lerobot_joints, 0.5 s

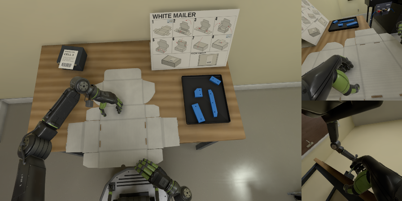R joints -46 12 1 117 132 -57 -124, 225 -81 13, 56 73 -38, 24 30 92, 55, tips 15 12 125, 21 81 126, 4 82 125, -12 83 122, -28 84 109. L joints 64 18 -62 59 93 -84 -31, 500 47 29, -44 3 -90, -26 95 16, 55, tips 15 -12 124, 21 -82 125, 4 -82 125, -12 -80 121, -27 -84 109. Torso joints 426. Base. Camera 207 -127 938, 35 -3 -93, -7 -100 0
{"right_j1.pos": -45.6, "right_j2.pos": 12.3, "right_j3.pos": 0.5, "right_j4.pos": 117.4, "right_j5.pos": 131.9, "right_j6.pos": -56.8, "right_j7.pos": -124.2, "right_grip.pos": 57, "right_thumb_x.pos": 15.0, "right_thumb_y.pos": 11.9, "right_thumb_z.pos": 124.7, "right_index_x.pos": 21.0, "right_index_y.pos": 81.4, "right_index_z.pos": 125.6, "right_middle_x.pos": 4.1, "right_middle_y.pos": 82.2, "right_middle_z.pos": 125.2, "right_ring_x.pos": -12.4, "right_ring_y.pos": 82.6, "right_ring_z.pos": 121.7, "right_little_x.pos": -27.5, "right_little_y.pos": 84.3, "right_little_z.pos": 109.4, "left_j1.pos": 64.3, "left_j2.pos": 17.6, "left_j3.pos": -61.9, "left_j4.pos": 59.5, "left_j5.pos": 93.4, "left_j6.pos": -83.8, "left_j7.pos": -30.9, "left_grip.pos": 57, "left_thumb_x.pos": 14.7, "left_thumb_y.pos": -12.0, "left_thumb_z.pos": 124.2, "left_index_x.pos": 20.9, "left_index_y.pos": -81.7, "left_index_z.pos": 125.5, "left_middle_x.pos": 4.1, "left_middle_y.pos": -81.8, "left_middle_z.pos": 125.4, "left_ring_x.pos": -11.8, "left_ring_y.pos": -79.8, "left_ring_z.pos": 120.7, "left_little_x.pos": -27.4, "left_little_y.pos": -84.4, "left_little_z.pos": 109.3, "t1.pos": 426.0, "forward.pos": 0.0, "left.pos": 0.0, "turn_left.pos": 0.0}

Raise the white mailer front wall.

{"right_j1.pos": -37.3, "right_j2.pos": 11.8, "right_j3.pos": -6.4, "right_j4.pos": 114.8, "right_j5.pos": 128.2, "right_j6.pos": -50.1, "right_j7.pos": -122.2, "right_grip.pos": 57, "right_thumb_x.pos": 15.1, "right_thumb_y.pos": 11.8, "right_thumb_z.pos": 124.7, "right_index_x.pos": 20.9, "right_index_y.pos": 81.6, "right_index_z.pos": 125.6, "right_middle_x.pos": 4.1, "right_middle_y.pos": 81.7, "right_middle_z.pos": 124.9, "right_ring_x.pos": -12.4, "right_ring_y.pos": 82.6, "right_ring_z.pos": 121.7, "right_little_x.pos": -27.4, "right_little_y.pos": 84.6, "right_little_z.pos": 109.6, "left_j1.pos": 64.1, "left_j2.pos": 17.4, "left_j3.pos": -62.2, "left_j4.pos": 58.8, "left_j5.pos": 93.3, "left_j6.pos": -84.1, "left_j7.pos": -30.9, "left_grip.pos": 57, "left_thumb_x.pos": 14.7, "left_thumb_y.pos": -12.0, "left_thumb_z.pos": 124.2, "left_index_x.pos": 21.0, "left_index_y.pos": -81.9, "left_index_z.pos": 125.5, "left_middle_x.pos": 4.1, "left_middle_y.pos": -81.6, "left_middle_z.pos": 125.4, "left_ring_x.pos": -13.7, "left_ring_y.pos": -86.8, "left_ring_z.pos": 122.8, "left_little_x.pos": -27.4, "left_little_y.pos": -84.4, "left_little_z.pos": 109.3, "t1.pos": 425.7, "forward.pos": 0.0, "left.pos": -0.1, "turn_left.pos": 0.0}
